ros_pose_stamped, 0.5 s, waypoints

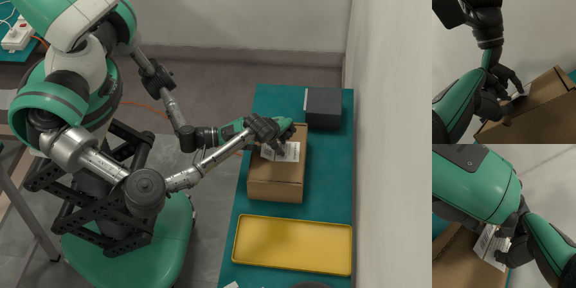R 600 8 99, 34 1 -94, -1 100 1, 17, tips 15 24 124, 16 69 125, 7 44 74, -10 40 66, -21 39 59. L 547 0 110, 75 21 -63, -62 -9 -78, 8, tips 16 -30 125, 15 -62 125, 6 -44 73, -10 -41 64, -22 -40 58. Base. Camera 682 -970 1236, -18 64 -75, 98 17 -9
right_pose: {position: {x: 0.5996, y: 0.0078, z: 0.0994}, orientation: {x: -0.004, y: 0.985, z: 0.005, w: 0.175}}
right_gripper: {position: 0.0170}
right_thumb: {thumb_x: 0.0155, thumb_y: 0.0244, thumb_z: 0.1238}
right_index: {index_x: 0.0160, index_y: 0.0692, index_z: 0.1252}
right_middle: {middle_x: 0.0065, middle_y: 0.0437, middle_z: 0.0741}
right_ring: {ring_x: -0.0096, ring_y: 0.0403, ring_z: 0.0663}
right_little: {little_x: -0.0213, little_y: 0.0392, little_z: 0.0593}
left_pose: {position: {x: 0.5475, y: -0.0001, z: 0.1101}, orientation: {x: -0.696, y: 0.572, z: -0.247, w: 0.355}}
left_gripper: {position: 0.0081}
left_thumb: {thumb_x: 0.0159, thumb_y: -0.0296, thumb_z: 0.1247}
left_index: {index_x: 0.0154, index_y: -0.0616, index_z: 0.1251}
left_middle: {middle_x: 0.0063, middle_y: -0.0439, middle_z: 0.0733}
left_ring: {ring_x: -0.0096, ring_y: -0.0408, ring_z: 0.0639}
left_little: {little_x: -0.0216, little_y: -0.0395, little_z: 0.0578}
base: {forward: 0.0000, left: 0.0000, turn_left: 0.000}

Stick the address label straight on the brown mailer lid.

right_pose: {position: {x: 0.5993, y: 0.0054, z: 0.0898}, orientation: {x: -0.004, y: 0.985, z: 0.000, w: 0.170}}
right_gripper: {position: 0.0008}
right_thumb: {thumb_x: 0.0163, thumb_y: 0.0354, thumb_z: 0.1217}
right_index: {index_x: 0.0164, index_y: 0.0592, index_z: 0.1227}
right_middle: {middle_x: 0.0066, middle_y: 0.0437, middle_z: 0.0692}
right_ring: {ring_x: -0.0096, ring_y: 0.0403, ring_z: 0.0615}
right_little: {little_x: -0.0208, little_y: 0.0392, little_z: 0.0563}
left_pose: {position: {x: 0.5408, y: -0.0004, z: 0.1127}, orientation: {x: -0.696, y: 0.571, z: -0.249, w: 0.358}}
left_gripper: {position: 0.0044}
left_thumb: {thumb_x: 0.0128, thumb_y: -0.0331, thumb_z: 0.1235}
left_index: {index_x: 0.0156, index_y: -0.0611, index_z: 0.1251}
left_middle: {middle_x: 0.0063, middle_y: -0.0439, middle_z: 0.0739}
left_ring: {ring_x: -0.0096, ring_y: -0.0408, ring_z: 0.0657}
left_little: {little_x: -0.0216, little_y: -0.0395, little_z: 0.0593}
base: {forward: 0.0001, left: -0.0003, turn_left: 0.000}
